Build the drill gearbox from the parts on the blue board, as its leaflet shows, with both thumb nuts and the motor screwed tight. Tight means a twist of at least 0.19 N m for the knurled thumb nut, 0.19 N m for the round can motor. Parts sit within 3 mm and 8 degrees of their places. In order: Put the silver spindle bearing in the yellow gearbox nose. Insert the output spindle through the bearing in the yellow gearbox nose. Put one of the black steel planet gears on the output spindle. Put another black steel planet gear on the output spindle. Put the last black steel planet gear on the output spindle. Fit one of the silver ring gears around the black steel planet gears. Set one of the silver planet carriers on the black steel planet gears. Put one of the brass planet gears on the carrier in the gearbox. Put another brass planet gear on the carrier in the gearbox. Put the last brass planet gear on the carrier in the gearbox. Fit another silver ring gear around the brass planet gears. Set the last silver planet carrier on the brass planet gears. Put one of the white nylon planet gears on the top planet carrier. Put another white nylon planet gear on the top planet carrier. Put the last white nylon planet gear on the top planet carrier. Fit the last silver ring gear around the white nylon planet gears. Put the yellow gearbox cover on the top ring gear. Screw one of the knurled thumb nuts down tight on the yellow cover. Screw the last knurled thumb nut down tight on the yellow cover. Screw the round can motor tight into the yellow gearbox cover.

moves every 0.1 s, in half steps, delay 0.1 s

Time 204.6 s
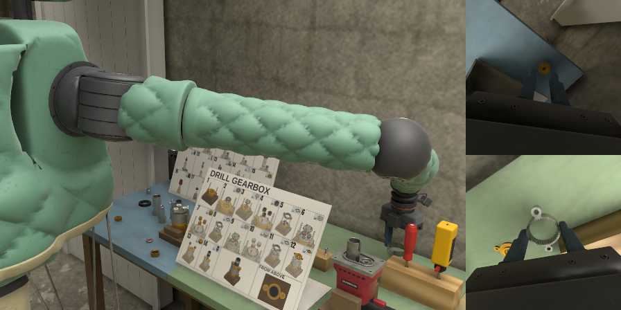C518 R622671563501600500561500421057e575560457 L446678731500600500531500595024e335588677

R393444527498470501500e501488502
R393444527499470503500e502488508
R396444525501472502500
R393444527500472500500
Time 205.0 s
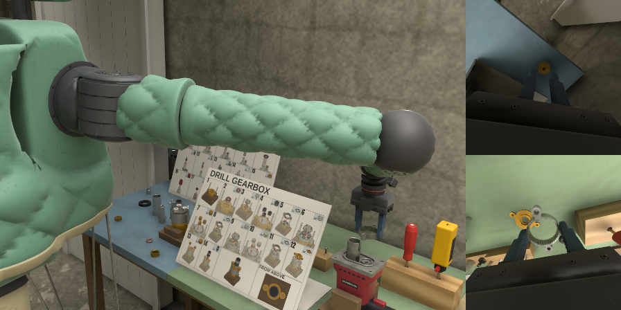C518 R601661568501600500576499435057e575556453 L446678731500600500531500595024e336588677

R394446526500472500500
R393444527498470501500
R396446525498472501500e507486531
R394444526498470501500
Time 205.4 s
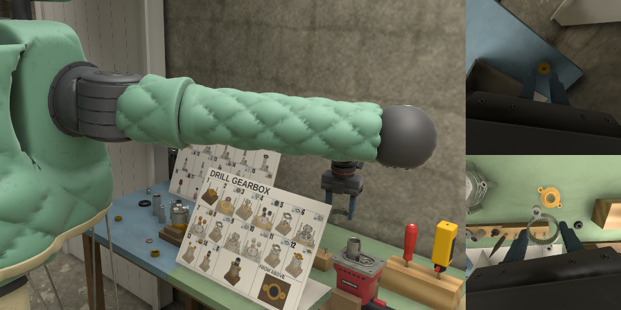C518 R579650574501600500587499451057e575554453 L446678731500600500531500595024e336588677

R396446525500472500500
R395446523501472502500
R393444524501472502500e508486551
R394444526498472501500
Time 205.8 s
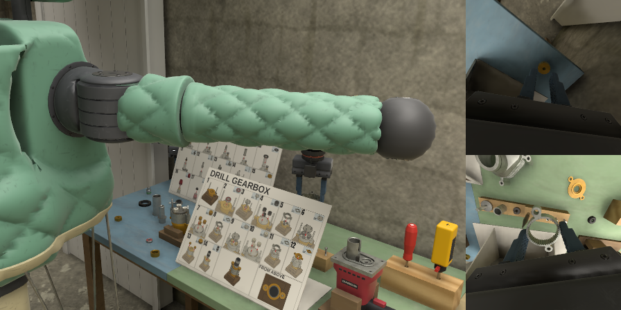C518 R558639579501600500596499470057e576551457 L446678731500600500531500595024e336588677

R394446526498470501500
R396446525500472500500
R393446524500472500500
R394448526500472500500e505480579
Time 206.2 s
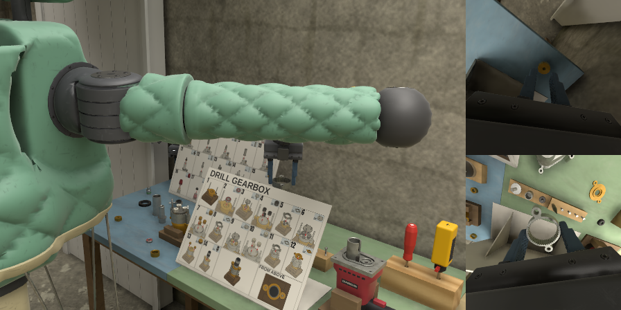C518 R537629584501600500600499491057e577548467 L446678731500600500531500595024e336588677

R393450527500470500500e501478588
R392456525500472500500e499482592 Le518506499
R389462525498472501500e496492598
R391460528499472503500e492484603
